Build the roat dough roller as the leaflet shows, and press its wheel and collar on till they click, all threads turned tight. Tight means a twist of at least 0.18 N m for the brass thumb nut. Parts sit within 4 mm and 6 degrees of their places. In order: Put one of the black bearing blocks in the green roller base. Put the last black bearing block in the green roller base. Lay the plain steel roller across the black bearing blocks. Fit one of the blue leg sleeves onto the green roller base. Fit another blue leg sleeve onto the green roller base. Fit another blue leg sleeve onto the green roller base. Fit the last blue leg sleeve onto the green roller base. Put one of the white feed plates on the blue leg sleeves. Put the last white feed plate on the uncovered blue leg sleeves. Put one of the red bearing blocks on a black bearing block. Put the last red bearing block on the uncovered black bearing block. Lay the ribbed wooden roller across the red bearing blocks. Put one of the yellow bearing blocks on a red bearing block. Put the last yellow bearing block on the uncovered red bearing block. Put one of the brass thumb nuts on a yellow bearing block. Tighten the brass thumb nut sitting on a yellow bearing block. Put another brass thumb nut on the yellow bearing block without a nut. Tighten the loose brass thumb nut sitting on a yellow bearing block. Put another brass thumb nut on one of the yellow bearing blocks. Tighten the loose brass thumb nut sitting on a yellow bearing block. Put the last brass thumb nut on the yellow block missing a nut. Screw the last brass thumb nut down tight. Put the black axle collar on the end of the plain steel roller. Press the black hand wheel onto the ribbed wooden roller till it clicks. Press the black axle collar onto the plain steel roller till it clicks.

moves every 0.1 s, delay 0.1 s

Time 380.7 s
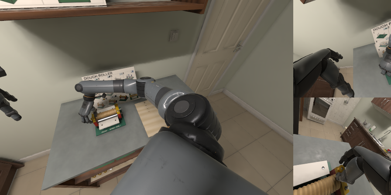C547 R409646339499600500462499408030t517524623i526570625m506570625r487540567e499580342 L380571304500600499580499440096t517513622i529394623m506393625r482393621e388532201 E447547

Rt499504500i499495500m500495500
Rt500510500i499489500m500489500
Rt500507499i500496499m500496499
Rt502518494i499491497m500492496r500500497
Rt504530487i499486494m500486493
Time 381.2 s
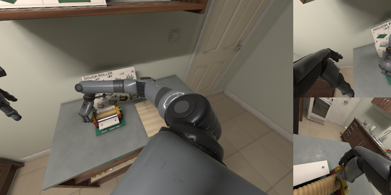C547 R409646339499600500462499408019t517529623i525565625m506565625r487540566e499580342 L380572304500600499580499440096t517513622i529394623m506393625r482393621e388532201 E447547

Rt504533485i499483493m500484492r500500497
Rt505532485i499482493m500483492r500500497
Rr500500497
Rt505532485r500500497
Rr500500497
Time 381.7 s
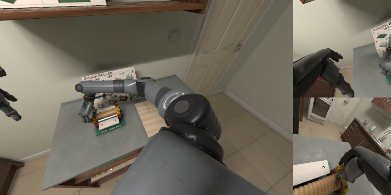C547 R409646339499600499462499408015t516532622i525563624m506564624r487540561e499581342 L380572304500600499580499440096t517513622i529394623m506393625r482393621e388532201 E447547

hold
R500499499500511499500r500501498
R500500499500533499500
R500499499500539500500
R500499499500523501500t509533485i499483494r500501499
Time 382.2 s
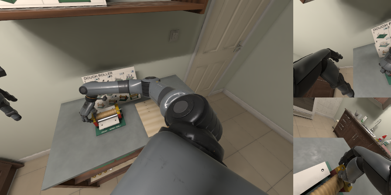C547 R409646339500600500437500423015t512532622i525563624m506565624r487541558e505581344 L380572304500600499580499440096t517513622i529394623m506393625r482393621e388532201 E447547

hold
R498499502500501501500t508532485i499486495m500481491r500501499
hold
hold
R498499502500514500500
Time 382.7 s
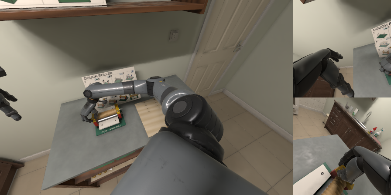C547 R409646339499600499428499431013t517533622i525560623m506565624r486543557e511582346 L380571304500600499580499440096t517513622i529394623m506393625r482393621e388532201 E447547

R498499502500525500500
R498499502501519500500
hold
hold
R498499503500501501500
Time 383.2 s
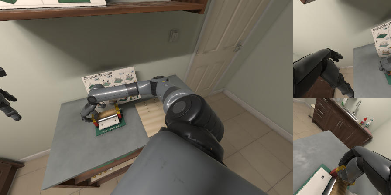C547 R409646339500600500413500450013t515533622i525559623m506566624r486543557e516582347 L380571304500600500580499440096t517513622i529394623m506393625r482393621e387532201 E447547

hold
Ri499489496m500480491
Rt506525490i499492497m500485494
Rt502509497i500497499m500494498
Rt500499500i500501500m500501500
Rt500499500i500501500
Rt500499500i500502500m500502500
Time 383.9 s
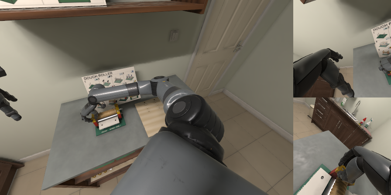C547 R409646339499600499413499451017t515530623i525561624m506567624r486543557e517582347 L380571304500600499580499440096t517513622i529394623m506393625r482393621e388532201 E447547

Ri500502500m500502500
R500500502t500494500i501506500m500506500r500499502
Rt501493500i501508500m500504500r500499505
Ri501508501m500501500r500499505
Rt501498501i500504501r500499506
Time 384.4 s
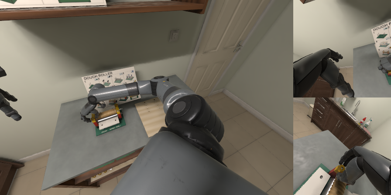C547 R409646339499600500413499451030t516523623i526569624m506572624r487541560e517582346 L380572304500600499580499440096t517513622i529394623m506393625r482393621e388532201 E447547

Rr500499505
Ri500499500
Rt500501500r500500502
hold
hold
R500500501500482499500
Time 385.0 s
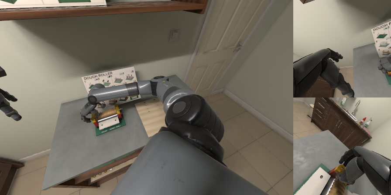C547 R409646339499600500413499451031t517523624i526571625m506571624r487540566e517582346 L380572304500600499580499440096t517513622i529394623m506393625r482393621e388532201 E447547

R500499502501464499500
R498498501500456501500
R498500499499458500500
R499500499499474500500
R499501500500490500500
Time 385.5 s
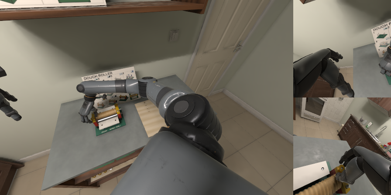C547 R409646339499600499458499409031t517524623i526571625m506571624r487540566e502581343 L380572304500600499580499440096t517513622i529394623m506393625r482393621e388532201 E447547

hold
Rt499499500
hold
R500501500t499501500i500498500m500498500
Rt500507500i499492500m500492500
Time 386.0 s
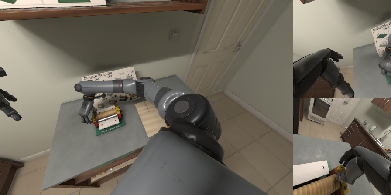C547 R409646339499600499462499407030t517525623i526570625m506571624r487540566e498580342 L380571304500600499580499440096t517513622i529394623m506393625r482393621e388532201 E447547

Rt500505500i499494500m500494500
Rt501509498i500496499m500496499r500500499
Rt502521493i499491497m500491496r500500497
Rt504533486i499484494m500485493
Rt504533485i499483494m500484493r500500497
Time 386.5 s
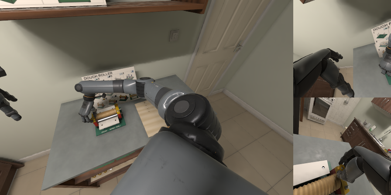C547 R409646339500600499462499407016t517532622i525564624m506564624r487541564e499581342 L380572304500600499580499440096t517513622i529394623m506393625r482393621e388532201 E447547

Rt505533485i499482494m500483493r500500497
Rr500500497
Rr500500497
Rr500500497
R500500500500504500500
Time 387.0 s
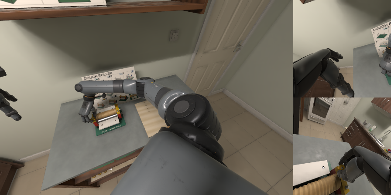C547 R409646339500600499462499407015t516532623i525563624m506563624r487541560e499581342 L380572304500600499580499440096t517513622i529394623m506393625r482393621e388532201 E447547

R500500500500524500500r500501498
R500500499500541500500e541501514
R500499499500531501500
Rt510534484r500501499
hold
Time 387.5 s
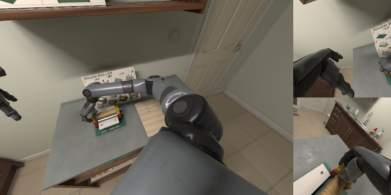C547 R409646339499600500428499430015t511532622i525563624m506565625r487542557e510581346 L380571304500600499580499440096t517513622i529394623m506393625r482393621e387532201 E447547

R498499501500501500500
R499499500t510526490i499488496m500487494
Rt503509498i500496499m500495499
Rt499500500i500501500m500501500
Rt500499500i500501500m500501500
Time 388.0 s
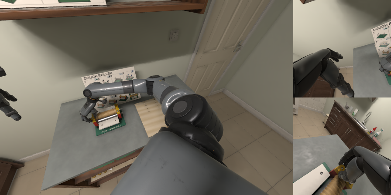C547 R409646339499600499428499431017t511531623i525563624m506564625r486542557e511581346 L380571304500600499580499440096t517513622i529394623m506393625r482393621e388532201 E447547

Rt500499500i500502500m500502500
Rt500499500i500502500m500503500
Rt501494500i501506500m500506500r500499502
Rt504493500m500504500r500499505
Rt505495500i500503500r500499505
Rr500499506
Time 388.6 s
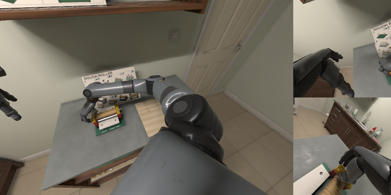C547 R409645339499600500427499431029t512524623i526570624m506571625r487541559e511581346 L380571304500600499580499440096t517513622i529394623m506393625r482393621e388532201 E447547

Rt502500500r500499505
hold
Rr500500502
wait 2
R500500500t501500501
R500500500500498500500
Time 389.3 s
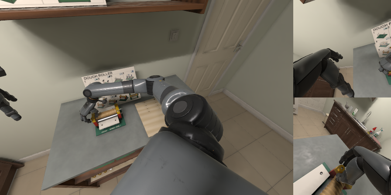C547 R409646339499600500427499431032t516523623i526570624m506571625r487540566e511581346 L380571304500600499580499440096t517513622i529394623m506393625r482393621e388532201 E447547

R500500500500487500500
R499499500500476500500
R499499500500471500500
R499501500500472500500
R499501500500482500500
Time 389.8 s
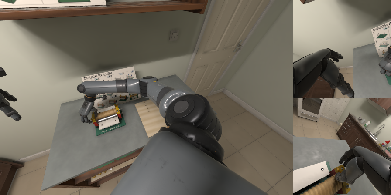C547 R409645339499600499456499410031t518523624i526570624m506571625r487540566e503581344 L380571304500600499580499440096t517513622i529394623m506393625r482393621e388532201 E447547

Rt498500499
hold
Rt498500500
Rt498499500
hold
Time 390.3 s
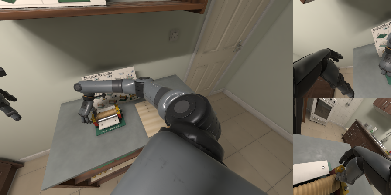C547 R409645339499600499465499406030t518524623i526570624m506571625r487540566e497580342 L380571304500600499580499440096t517513622i529394623m506393625r482393621e388532201 E447547

Rt499501500i500498500m500497499
Rt499507500i499493500m500491499
Rt500505500i499494500m500494500
Rt501508498i500496499m500496499r500500499
Rt502521493i499491497m500491496r500500497
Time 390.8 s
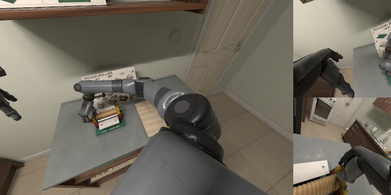C547 R409646339499600499465499406020t516528623i525565625m506564624r487540566e498580342 L380571304500600499580499440096t517513622i529394623m506393625r482393621e388532201 E447547

Rt504532487i499485495m500485493
Rt504533486i499484494m500485493r500500497
Rt505533485i499483494m500484493r500500497
Rr500500497
Rm500483493r500500497
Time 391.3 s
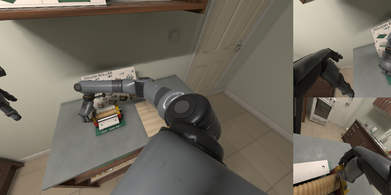C547 R409646339499600499465499406015t516532622i525563624m506563624r487540562e498580341 L380571304500600499580499440096t517513622i529394623m506393625r482393621e388532201 E447547

Rr500500497
R500499499500504500500
R500500499501523500500
R500500499501540500500m500484492r500501499e541501514
R500499499499531500500
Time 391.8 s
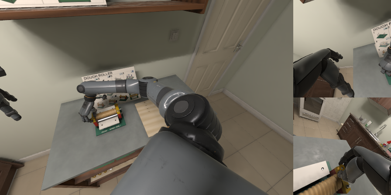C547 R409646339500600500445500416015t513532622i525563624m506563624r487540558e502581343 L380571304500600499580499440096t517513622i529394623m506393625r482393621e388532201 E447547

Rt510533485r500501499
R499499500500502500500
R499499500t514533485m500482491r500501499
R500499500500503500500
R500499500500514500500
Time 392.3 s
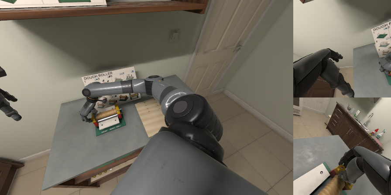C547 R409646339500600499430499428014t512532622i525563624m506563624r487542557e510581346 L380572304500600499580499440096t517513622i529394623m506393625r482393621e388532201 E447547

R500500499501524500500
R501500499500518500500
R502500497500507500500t513534484i498482493m500488494
hold
R501500498500501500500
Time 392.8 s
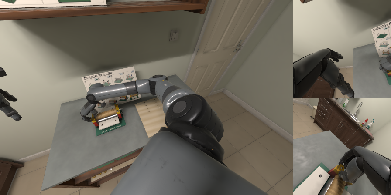C547 R409646339500600500415500447013t511532622i525563624m506560623r486542557e515581346 L380572304500600499580499440096t517513622i529394623m506393625r482393621e388532200 E447547

Rt512526490i499486496m500491496
Rt504509498i500495499m500497499
Rt500499500i500501500m500501500
R502500498t500499500m500501500
Rt501499500i500502500m500501500
Rt501499500i500502500m500502500
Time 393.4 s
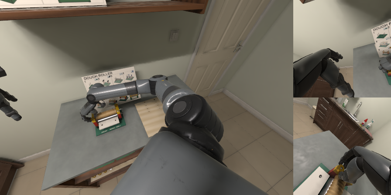C547 R408646339499600500415499448017t510530622i525565624m506562623r486542557e515581347 L380572304500600499580499440096t517513622i529394623m506393625r482393621e388532201 E447547

Rt502494500i501506500m500506500r500499502
Rt505493500i501506500m500508500r500499505
Rt505494501i500504500m500508501r500499505
Rt504498501i500500501m500503501r500499506
Ri500499500r500499505
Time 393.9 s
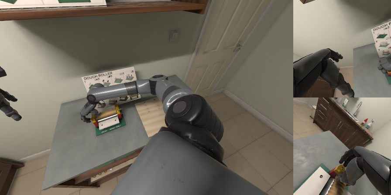C547 R409646339499600500415499448032t515523623i526572624m506570624r487541561e515581347 L380572304500600499580499440096t517513622i529394623m506393625r482393621e388532201 E447547

R500500500t501501500
Rr500500502
hold
Rr500500501
R500498500
R500492500
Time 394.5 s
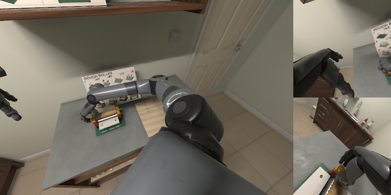C547 R409646339500600500415500448031t516523623i526570625m506571624r487540566e515581347 L380572304500600499580499440096t517513622i529394623m506393625r482393621e388532201 E447547

R500483499
R500468499
R501454499
R501447500
R501449500e503478507
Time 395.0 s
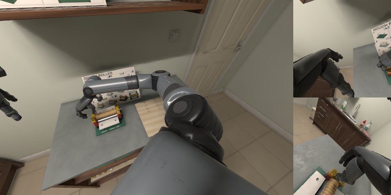C547 R409629339499600500415499448031t516523623i526570625m506571624r487540567e517576349 L380572304500600499580499440096t517513622i529394623m506393625r482393621e388532201 E447547

R500461500e501482505
R500476500e500488503
R500489500
hold
hold
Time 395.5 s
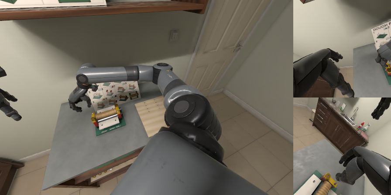C547 R409614339500600500415500448031t516523623i526570625m506571624r487540567e518568351 L380572304500600499580499440096t517513622i529394623m506393625r482393621e388532201 E447547

hold
hold
R500501499500501500500
R501500497501503498500e500508498
R503499495502506496500e500515496
R505497494502510496500e501522494
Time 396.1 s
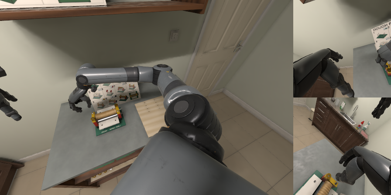C547 R410615338502600501413502451031t516523623i526570625m506571624r487540567e518569351 L380572304500600499580499440096t517513622i529394623m506393625r482393621e388532201 E447547

R506495496503515496500e502526492
R508491502504521496500e503530489
R511487509504527498500e505533487
R516484516503533500500e507535484
R520481523502537502500e509533482
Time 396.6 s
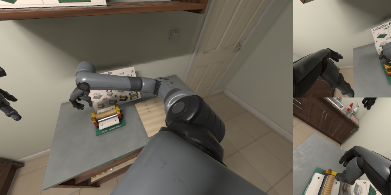C547 R415610340508600504401509488031t516523623i526571625m506571624r487540567e520584346 L380571304500600499580499440096t517513622i529394623m506393625r482393621e388532201 E447547

R524480527501539504500e509530482
R528483528501537505500e509526483
R528486526500533505500e508521485
R523490520500526504500e506514488
R515494512500516502500e503508493
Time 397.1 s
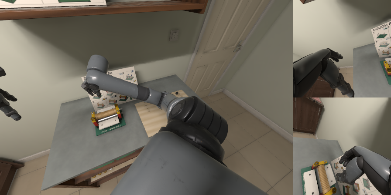C547 R429601354501600500415501553031t516523623i526571625m506571624r487540567e525599337 L380571304500600499580499440096t517513622i529394623m506393625r482393621e388532201 E447547

R506498505500507500500
hold
hold
hold
R507502502500501500500t500498500i500502500m500502500
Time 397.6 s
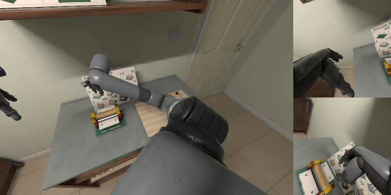C547 R431600356500600500421500561031t516523623i526571625m506571624r487540567e526601335 L380571304500600499580499440096t517513622i529394623m506393625r482393621e388532201 E447547

R516505504500504500500
R529511508500508500500i500502500
R541517513500511500500
R550520516500513500500
R555522516500514500500
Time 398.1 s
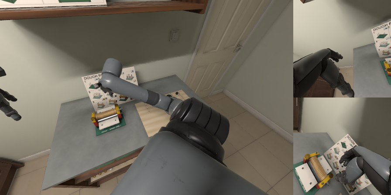C547 R446606361500600500430500571035t516521623i526573625m506573624r487540567e537605331 L380571304500600499580499440096t517513622i529394623m506393625r482393621e388532201 E447547

R556523516500515500500
R556522517500515500500
R556522517500515499500
R556523517500515499500
R555523517500515499500
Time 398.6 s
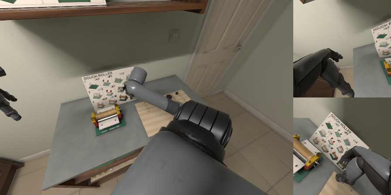C547 R477618370500600500453500588035t516521623i526573625m506573624r487540567e561608315 L380571304500600499580499440096t517513622i529394623m506393625r482393621e388532201 E447547

R555523517500515499500
R555523517501515500500
R556523517501515500500
R556522517500515499500
R555522517500515499500
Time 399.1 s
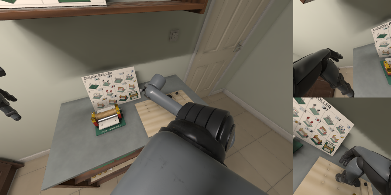C547 R508631379500600500479500598035t516521623i526573625m506573624r487540567e575609296 L380571304500600499580499440096t517513622i529394623m506393625r482393621e388532201 E447547

R555522517500515500500
R556523517500516500500
R555523516500516499500e505498486
R555523516501515499500e504498490
R553525516501514500500e501500492
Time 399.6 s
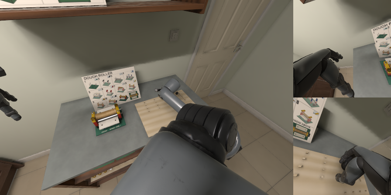C547 R539643388500600499508500600035t516521623i526573625m506573624r487540567e579608285 L380571304500600499580499440096t517513622i529394623m506393625r482393621e388532201 E447547

R548529515500513500500
R534535511500509499500
R519539506501505499500
R507531502501503500500
R501519501
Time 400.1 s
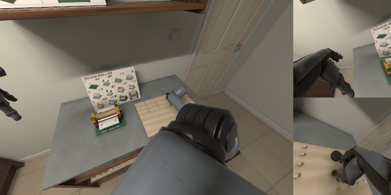C547 R558661393500600500526500597035t516521623i526573625m506573624r487540567e577610283 L380571304500600499580499440096t517513622i529394623m506393625r482393621e388532201 E447547

R499510500
R499504500
hold
R500500500
hold
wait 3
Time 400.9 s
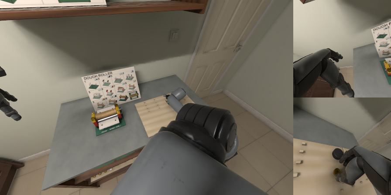C547 R558665393500600500526500596035t516521623i526573625m506573624r487540567e575612282 L380571304500600499580499440096t517513622i529394623m506393625r482393621e388532201 E447547

hold
R500506498
R501511496
R500514497
R500514499
R500511500
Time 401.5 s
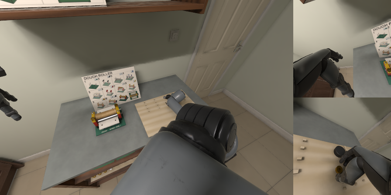C547 R558670392500600500526500596035t516521623i526573625m506573624r487540567e574612282 L380571304500600499580499440096t517513622i529394623m506393625r482393621e388532201 E447547

R500507500
R501504500
hold
R500500500
hold
Rt500503500i500498500m500498500
Rt500508500i499492500m500492500
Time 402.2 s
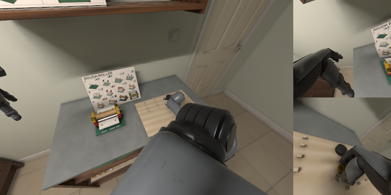C547 R558673392500600500526500596036t516521623i526573625m506573624r487540567e573613282 L380571304500600499580499440096t517513622i529394623m506393625r482393621e388532201 E447547

Rt500512500i499489500m500488500
Rt500511500i499489500m500489500
Rt501505499i500497499m500498499r500500499
Rt502514495i500495497m500496497r500500497
Rt503523491i499490496m500492495
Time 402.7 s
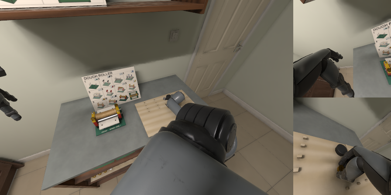C547 R558672392500600500526500596018t516529624i525564625m506563624r487540566e573613282 L380571304500600499580499440096t517513622i529394623m506393625r482393621e388532201 E447547

Rt503523491i499489496m500491495r500500497
Rt502522492i499487496m500489495r500500497
Rt502521493i499486496m500489496r500500497
Rr500500497
Ri499487496r500500497
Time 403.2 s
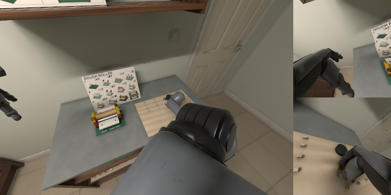C547 R558673392500600500526500596015t517532623i525564624m506563624r487540561e573613282 L380571304500600499580499440096t517513622i529394623m506393625r482393621e388532201 E447547

hold
R500498500r500501498
R500492500
R500484500
R500470500t502522492r500501499e512491502
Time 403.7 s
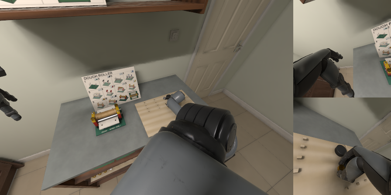C547 R558670392500600500526500596015t517531623i525564624m506563624r487541558e573613281 L380571304500600499580499440096t517513622i529394623m506393625r482393621e388532201 E447547

R497457499499499500500
R484455494499497500500
R470460489500495500500
R455473485500492500500
R446485482499490499500
